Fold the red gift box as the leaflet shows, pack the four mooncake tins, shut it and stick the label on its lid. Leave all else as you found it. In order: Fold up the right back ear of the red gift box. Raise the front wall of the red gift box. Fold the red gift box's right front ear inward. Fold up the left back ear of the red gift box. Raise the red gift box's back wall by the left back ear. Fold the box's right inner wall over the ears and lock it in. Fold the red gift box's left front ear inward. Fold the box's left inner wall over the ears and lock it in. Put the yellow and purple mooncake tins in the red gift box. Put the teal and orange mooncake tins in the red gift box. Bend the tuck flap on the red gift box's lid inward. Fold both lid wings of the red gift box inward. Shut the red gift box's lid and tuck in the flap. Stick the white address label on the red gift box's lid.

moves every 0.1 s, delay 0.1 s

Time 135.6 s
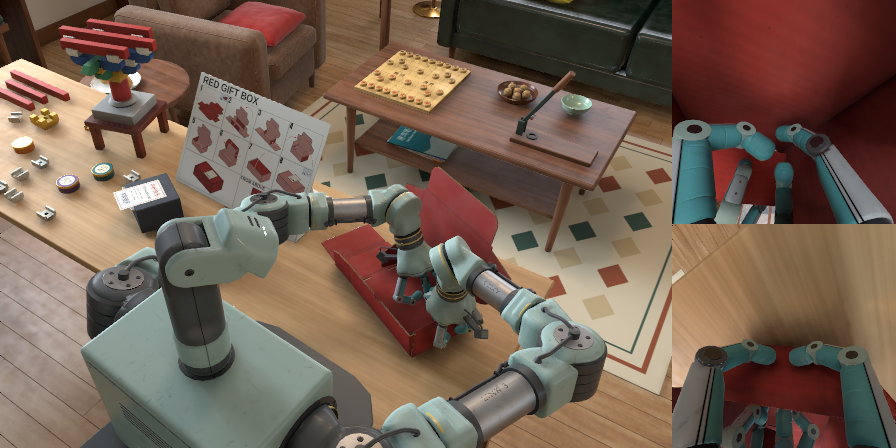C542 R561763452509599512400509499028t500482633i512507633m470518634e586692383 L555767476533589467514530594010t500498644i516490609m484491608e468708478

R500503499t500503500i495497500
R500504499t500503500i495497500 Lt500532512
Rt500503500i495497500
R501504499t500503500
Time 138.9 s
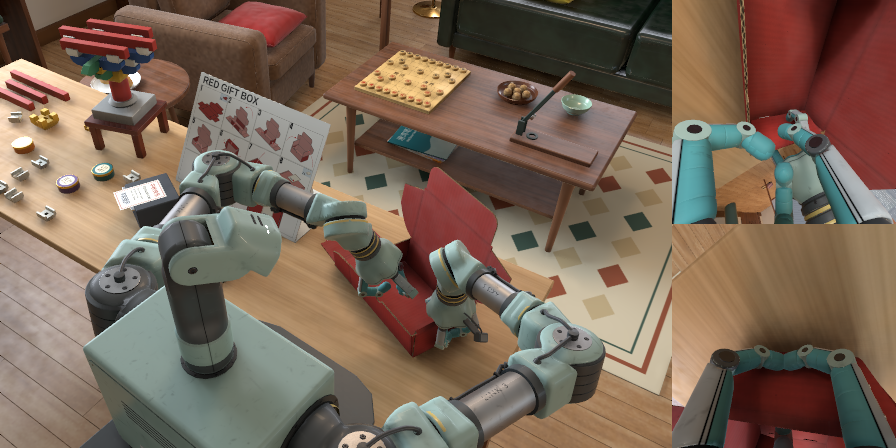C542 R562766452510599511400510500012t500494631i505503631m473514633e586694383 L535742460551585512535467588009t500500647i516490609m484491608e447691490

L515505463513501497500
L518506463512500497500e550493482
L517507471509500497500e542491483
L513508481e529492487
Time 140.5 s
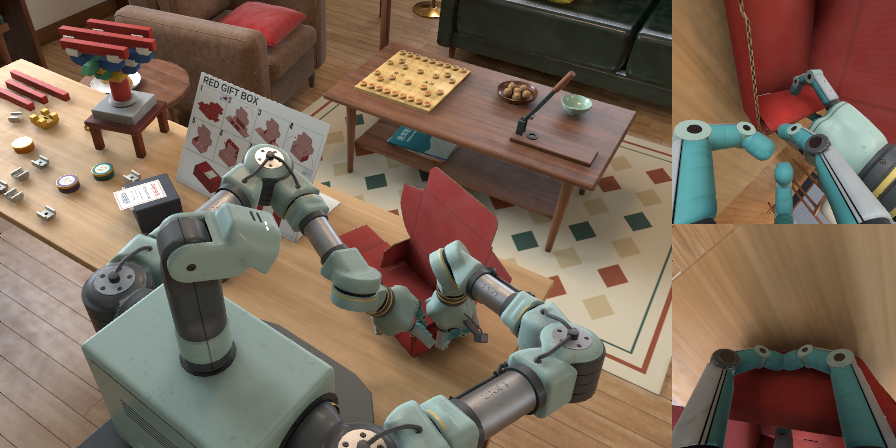C542 R562766452510599511400510500012t500494632i505503631m474514633e586693383 L544748444556578528532449579009t500500647i516490609m484491608e470682480

hold
hold
L499508500
L499510500e502503499
L499512500e503502498
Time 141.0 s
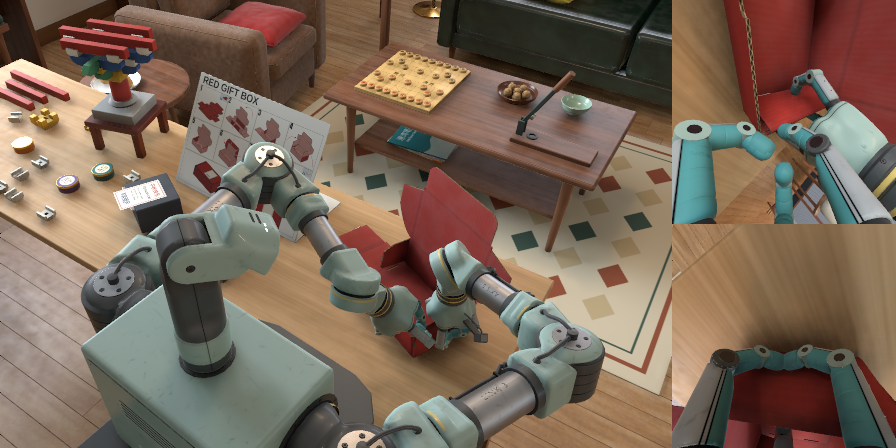C542 R562766452510599511400510500011t500494632i505503631m474514633e586693383 L544748444557578528532448579009t500500647i516490609m484491608e470681480

L499514500e504501498
Le503503498
L499514501
L499514501t500498500
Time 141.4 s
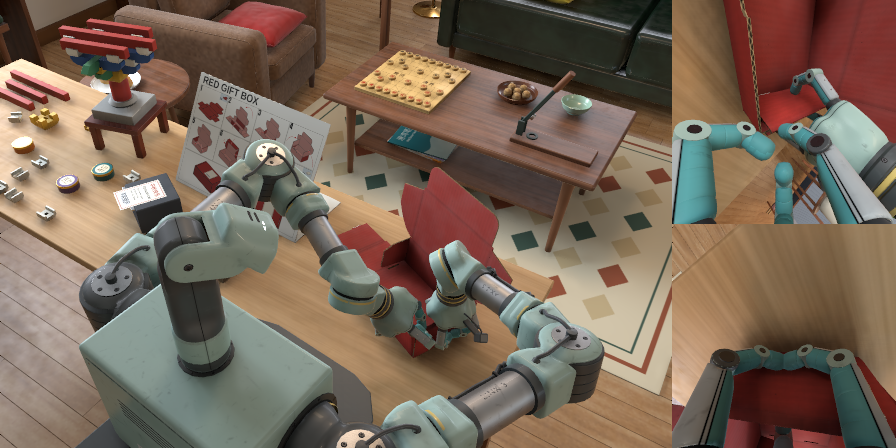C542 R562766452510599511400510500011t500494632i505502632m474514633e585693383 L544748444557577528532448579010t500501647i516490609m484491608e471679480

hold
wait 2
Lt500497500
hold
hold
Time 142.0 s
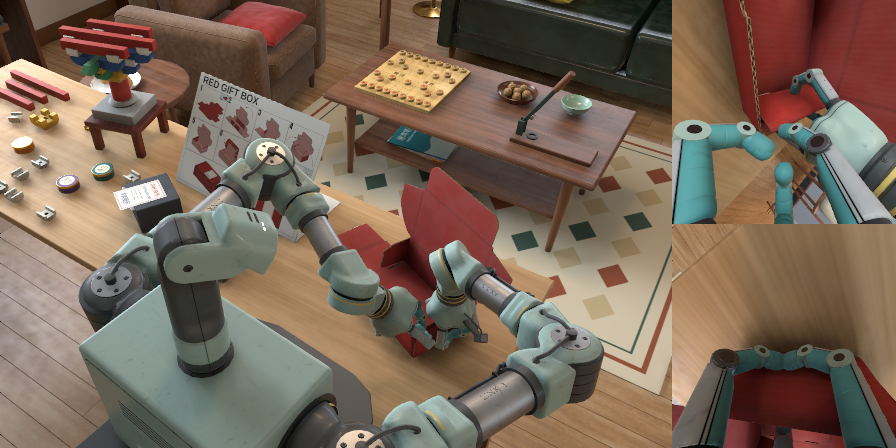C542 R562766452510599511400510500011t500494632i505502632m474514633e585693383 L544748444558577528532448579009t500501647i516490609m484491608e471679480

L499510501
L499506501
L499502501
L500498500
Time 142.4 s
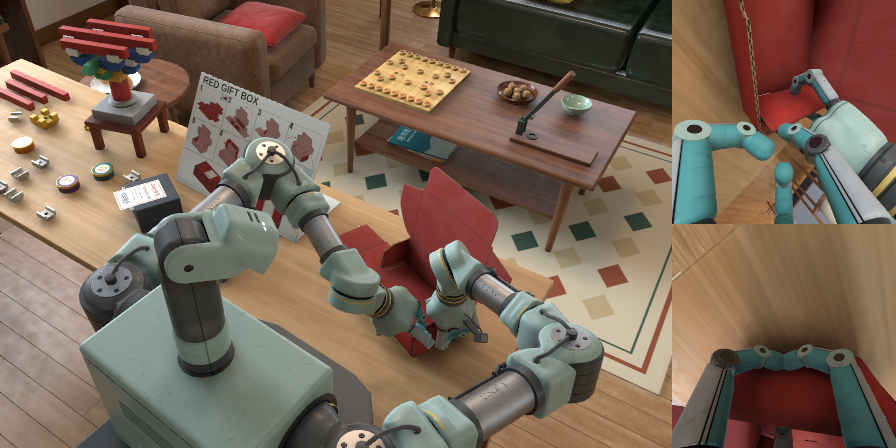C542 R562766452510599511400510500011t500494632i505502632m474514633e585693383 L544748444557578528532448579009t500500647i516490609m484491608e471678480

hold
R499501500 L499498499
hold
R499502500
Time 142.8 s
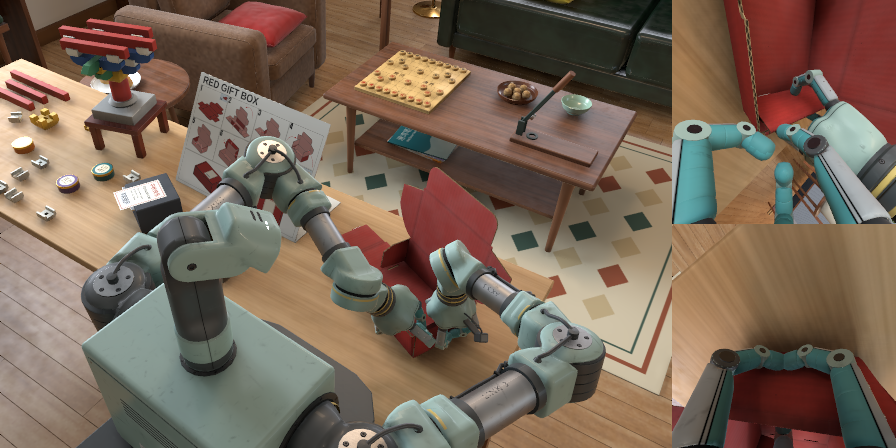C542 R562766452509599511400510500011t500494632i505502632m474514633e585693383 L544748444556579527533449580010t500499647i516490609m484491608e471678480

hold
R499503500
Lt500501500
hold
hold
Lt500501500
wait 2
Rt500513490i481490483m519490487
Rt500510493i485492488m515493491
Rt500508495i487493491m512494493
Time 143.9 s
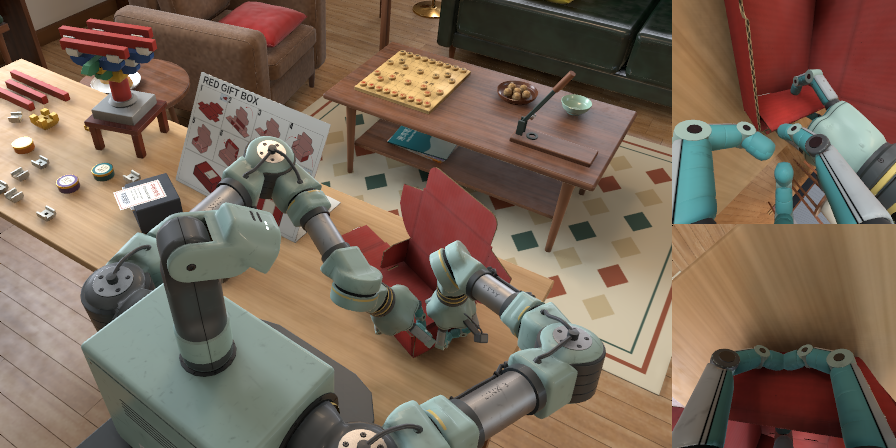C542 R562766452509599511400509500011t500494632i505502632m474514633e586693383 L544747444556579527533449580009t500500647i516490609m484491608e471678480

Rt500506496i489494493m510495495
Rt500505497i491495494m508496496
Ri491496495m507497497
Rt500504497i492496495m506497497
Ri493497496m506498498
Rt500504497m505498498 L499503500
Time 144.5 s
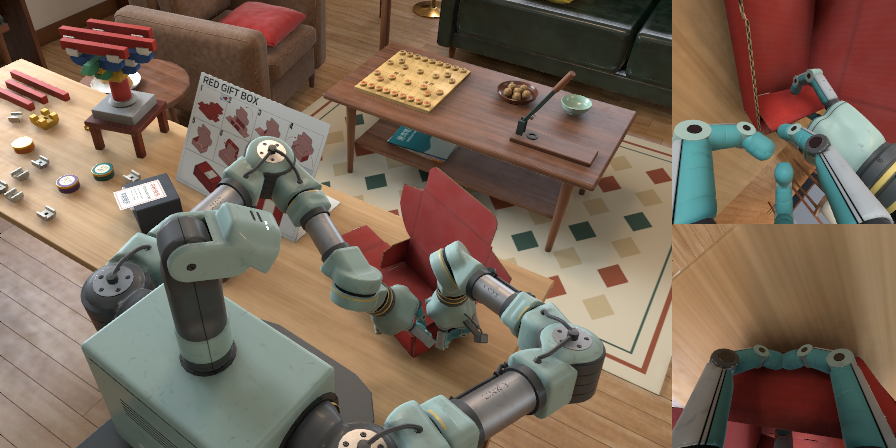C542 R562766452509599511400509500013t500493632i505502632m473514632e585693383 L544748444555579527533449580009t500500647i516490609m484491608e471678480

L499506500
Rt500504498 L499510499
Ri494497497 L499512499
hold
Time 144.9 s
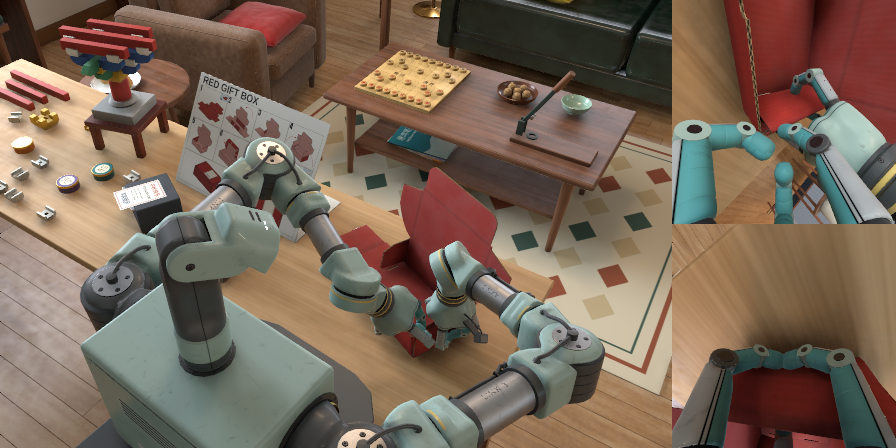C542 R562766452510599511400510500013t500492633i505502632m473514632e585694383 L544748444557578528532448579010t500501647i516490609m484491608e471679480

L499512500
Ri494498496 Lt500498500
hold
Rm505499499
Lt500497500
hold
L500512500
Lt500497499
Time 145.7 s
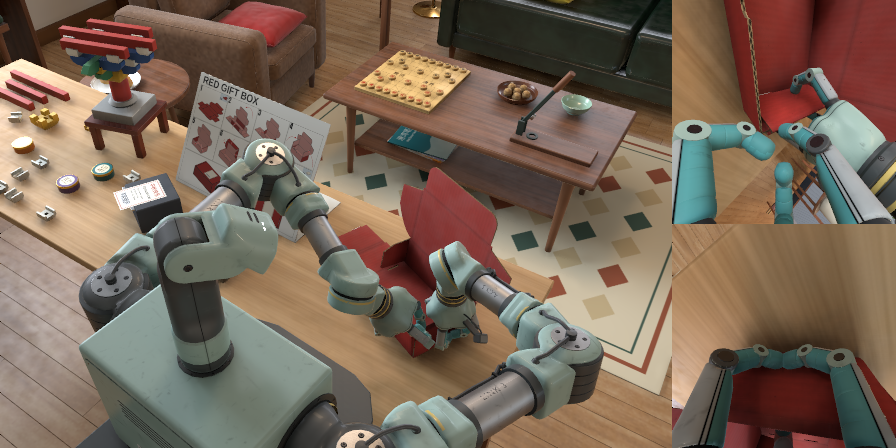C542 R562766452510599511400510500013t500492633i505502633m473514632e585694383 L544748444557577528532448579010t500501647i516490609m484491608e470679480

Rt500505496i492496495m507497498
Rt500511492i485493488m514493493 Lt500497499
Rt500516487i479489480m522489487
Rt500517486i477488477m523488485 Lt500497499
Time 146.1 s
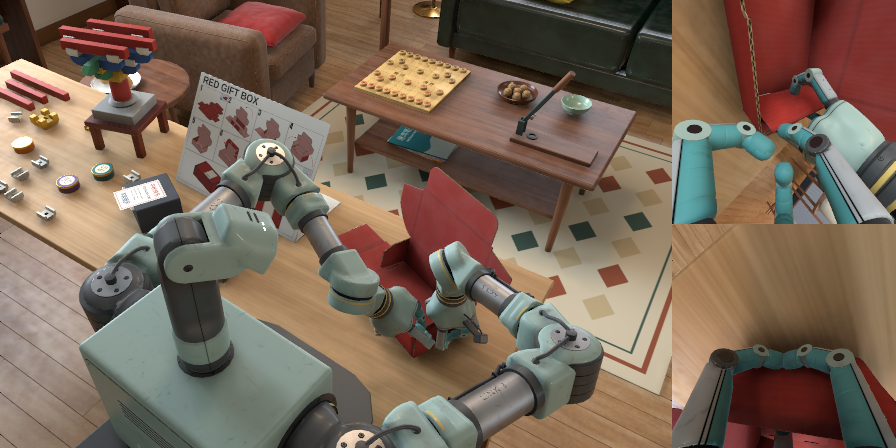C542 R562767452510599511400510500010t500493632i505502632m476513631e585694383 L544748444557577528532448579009t500500647i516490609m484491608e470679480

Rt500517486
R499500499m520490486
Lt500497499
R500500498t500517486i477487477
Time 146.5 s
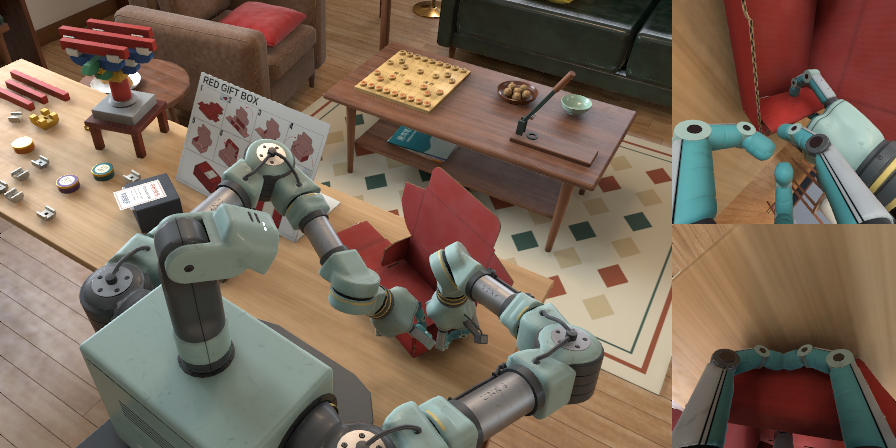C542 R562767452510599511400510500008t500494632i505502632m478511631e585694383 L544748444557577528532448579009t500500646i516490609m484491608e471679480

R500500497
hold
R501500496 L498512501499499503500
hold
Rm520490486 Lt500497500
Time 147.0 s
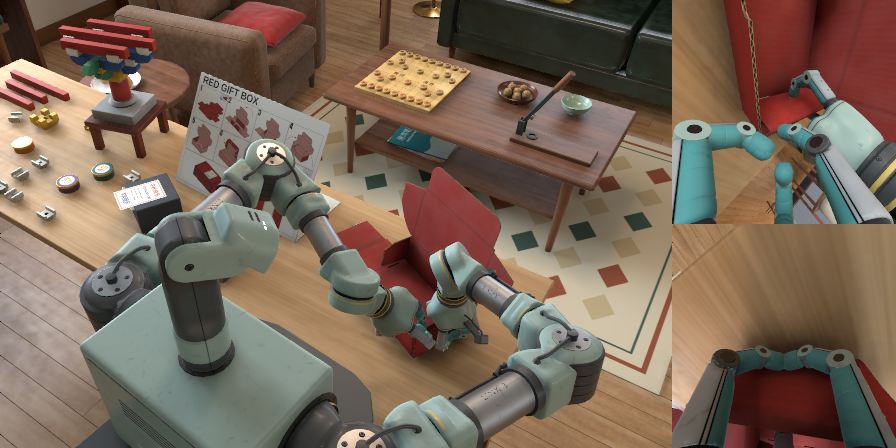C542 R562767451510599511400510500008t500494632i505503632m479511631e586694382 L544749444557577528532448579009t500500647i516490609m484491608e471680480

Ri476486477m519490487 Lt500499500
hold
hold
Rt500517486
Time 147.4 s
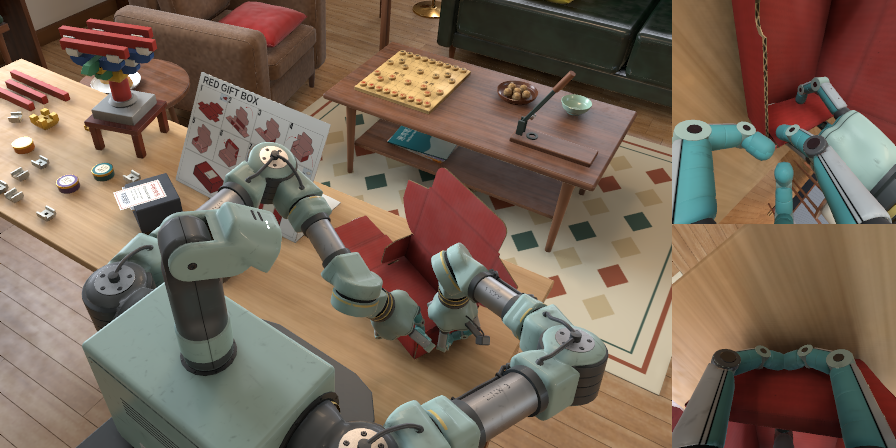C542 R562767451509599511400510500007t500494632i505503632m479511631e586694382 L544751444555579528532449580010t500498647i516490609m484490608e471681480

L499497500t500501500
L497493502
L497486503
Rm519489486 L497479502
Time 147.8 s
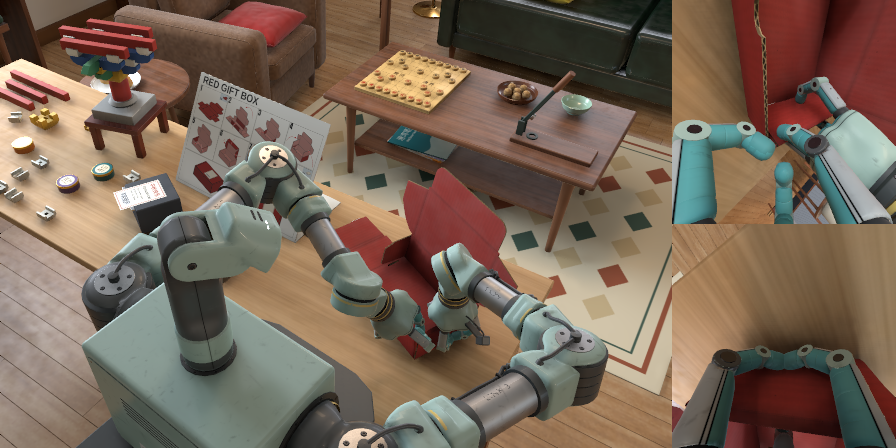C542 R562767451509599511400510500007t500495632i505503632m479512631e586693382 L544750445555579527533449580009t500499647i516490609m484490608e470680480

L499479501
R498500500 L499486500
R498501501
R497501501
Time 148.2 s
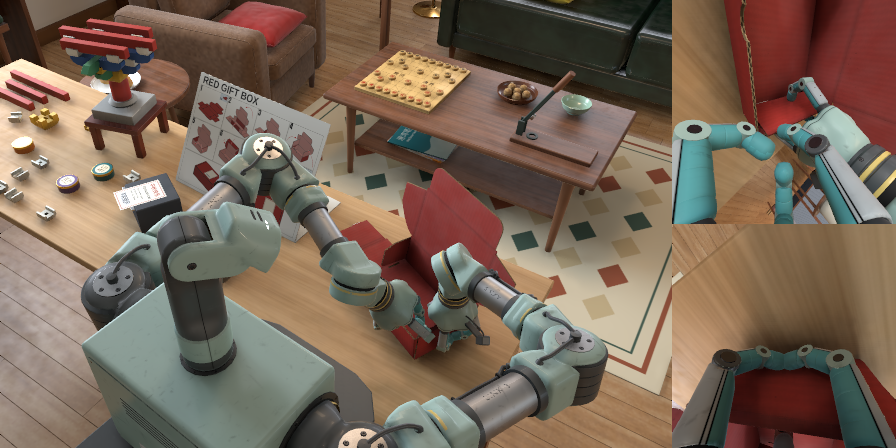C542 R562767451510599511400510500007t500495632i505503632m479511631e586693382 L543745445555579527532449580009t500499647i516490609m484490608e469676480

R497501502
R497501502
hold
hold
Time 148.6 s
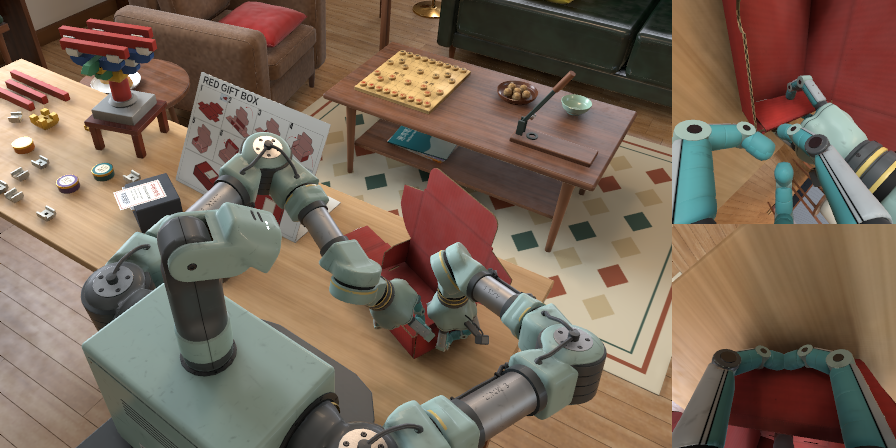C542 R562767451510599511400510500007t500495632i505503632m479511631e586694383 L544745445555579528532449580009t500499647i516490609m484490608e469676480

hold
L501501497
L502502495e505502497
L503504494500501500500e506503497
L503504494e506503497
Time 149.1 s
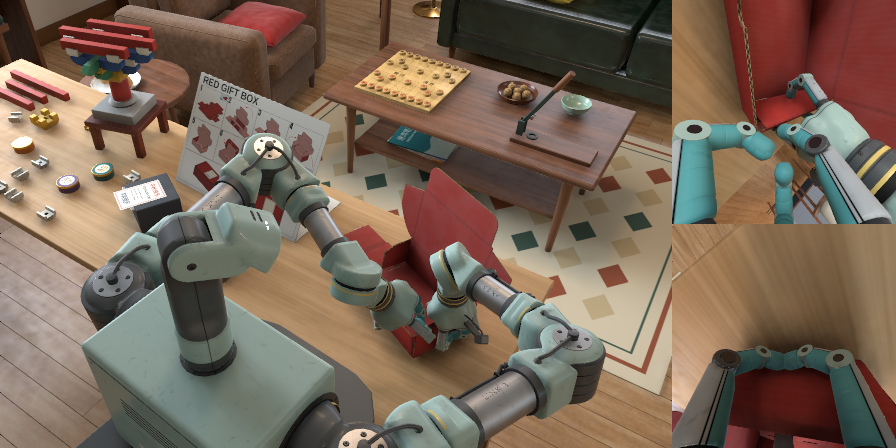C542 R562767452510599511400510500007t500495632i505503632m479511631e586694383 L544745444555579527533449580009t500499647i516490609m484490608e471677480

Rm519490486 L502505496e504505498
Ri476486476 L500508498
R498501500 L498509500
L497508501
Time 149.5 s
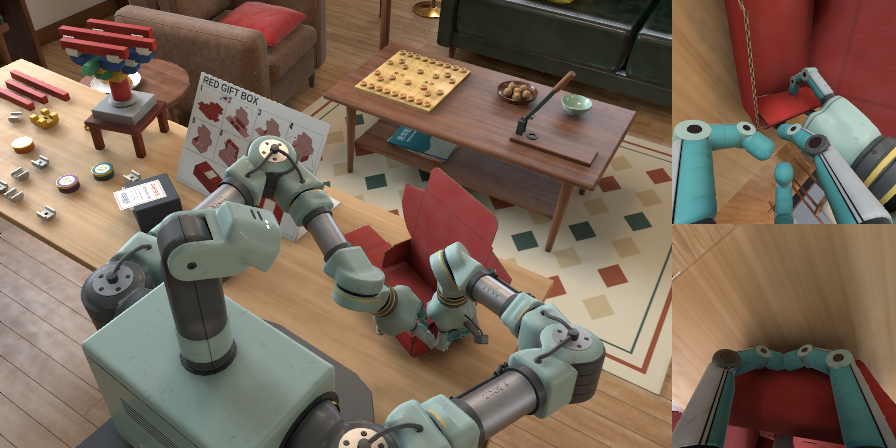C542 R562767452510599511400510500007t500495632i505503632m480511631e586694383 L545748443555579527533449580009t500499647i516490609m484490608e472678479

L497508502
L496511503t500501500
L496514504e499507501
Rt500517485 L496514504e499505501
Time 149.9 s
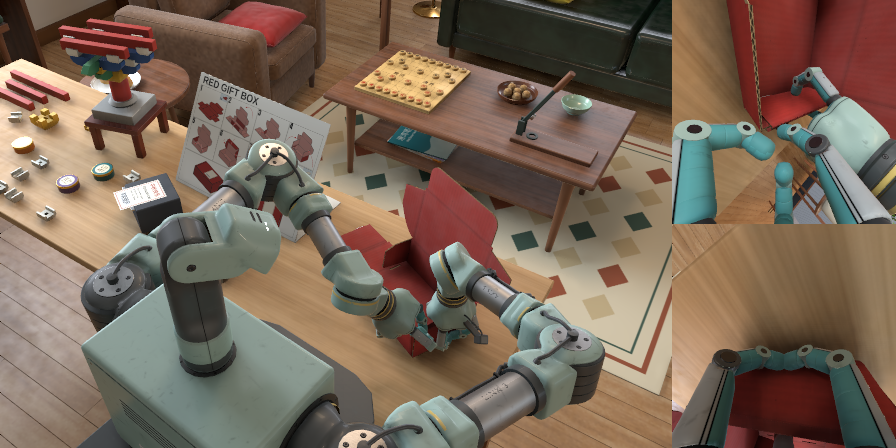C542 R562767452510599511400510500006t500495632i505503632m480511631e585694383 L545749443557578527533449579010t500499646i516490609m484490608e471679479

L496514504t500502502
Lt500501502
hold
hold
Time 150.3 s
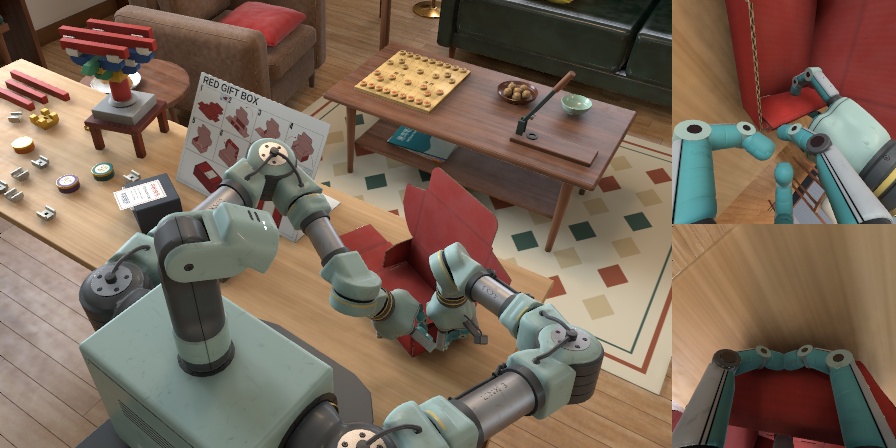C542 R562767452510599511400510500006t500495632i505503632m480511631e585694383 L545749443558577527533448579010t500499646i516490609m484490608e471679479

Lt500502502
hold
Lt500502503
hold
Lt500503503
hold
Lt500504503
L496514504
L497509504
L497503503499500503500t500504503
L498496502
L498491502500501502500
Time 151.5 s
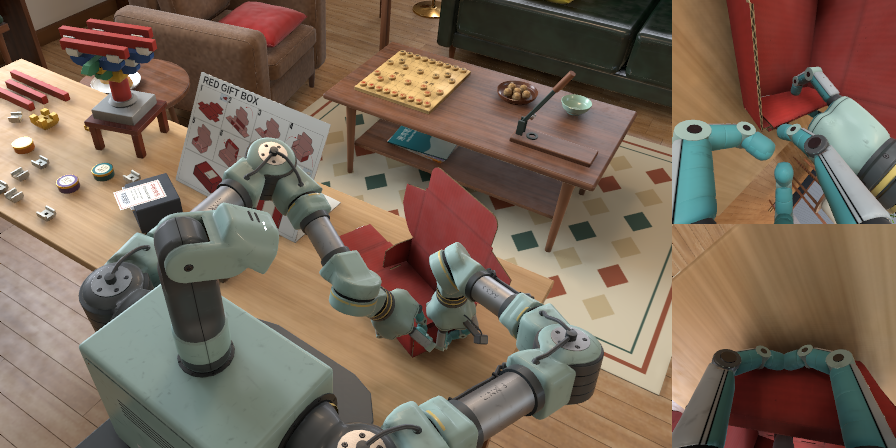C542 R562767452510599511400510500006t500495632i505503632m480511631e585694383 L545749443557578526534449579010t500499647i516490609m484490608e471678479

L497490502t500505502
L497492502t500505502
L497498501t500499498
L498504501t500496498
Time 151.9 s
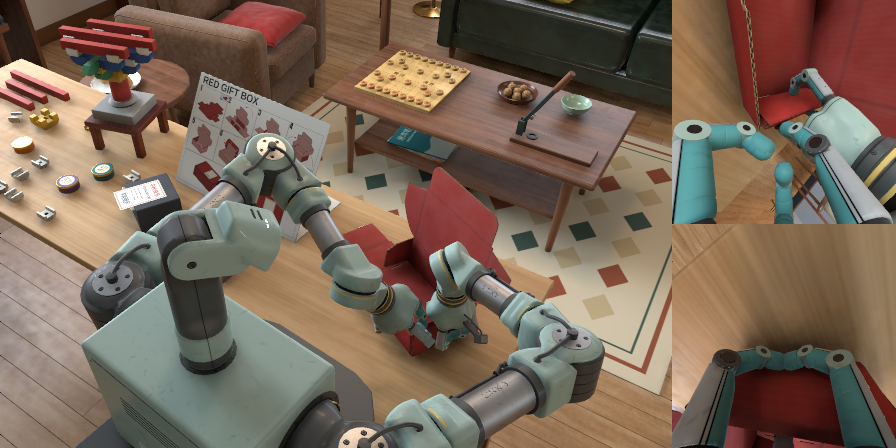C542 R562767452510599511400510500006t500495632i505503632m480510631e585694383 L544747444556579526535449579012t500504649i516490609m484490608e470676480

L498508501
L499510501t500498499
L498513501
L498517501t500499499e501511500
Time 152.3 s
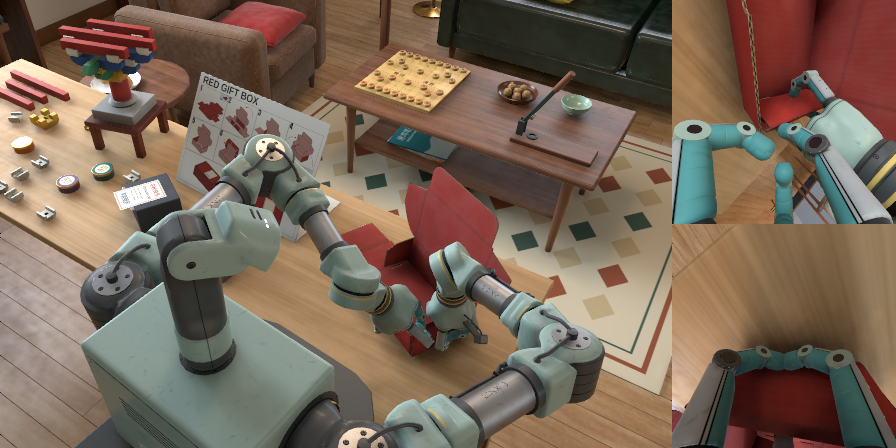C542 R562767452510599511400510500006t500495632i505503632m480510631e585694383 L544748444557578526535449578009t500501647i516490609m484490608e470677480

L498521501e501511500
L498524501e503508499
L498524502t500497500e502511499
L498524502t500498500e502510500
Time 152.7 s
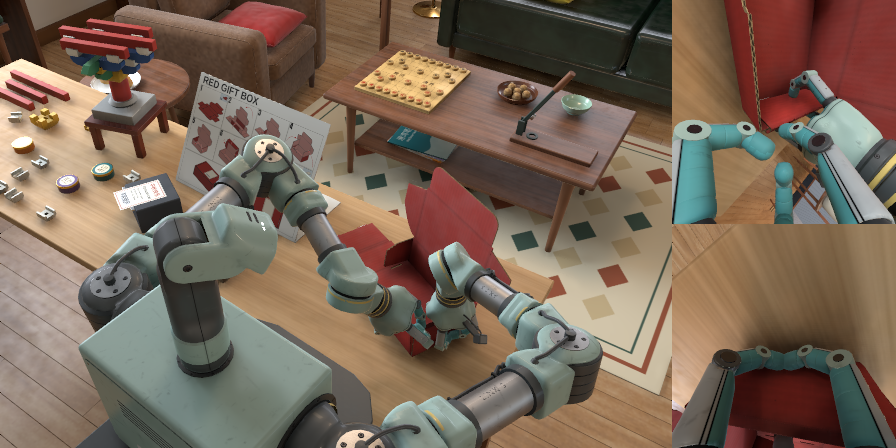C542 R562767452510599511401510500006t500495632i505503632m480510631e585694383 L544748444559576527534447578011t500503647i516490609m484490608e470676480

hold
Lt500497500
Lt500497500
Lt500496500
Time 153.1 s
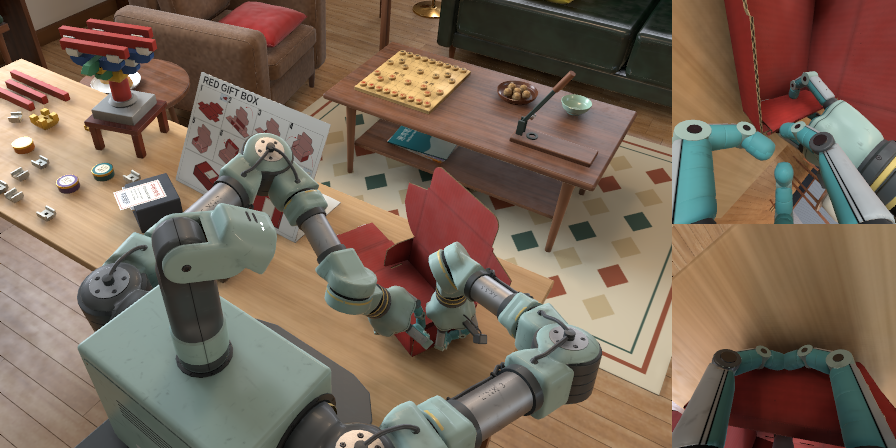C542 R562767452510599511401510500005t500495632i505503632m481510631e585694383 L544748444559576527534447578011t500503646i516490609m484490608e470676480

hold
Lt500495501
hold
Lt500494500
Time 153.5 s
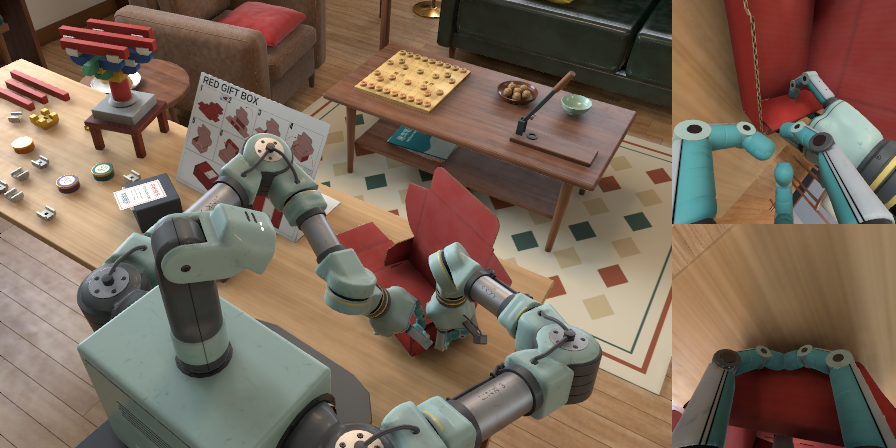C542 R562767452510599511401510500005t500495632i505503633m481509631e585694383 L544748444559576527533447578011t500502647i516490609m484490608e470676480

Lt500493499
hold
Lt500493498
hold
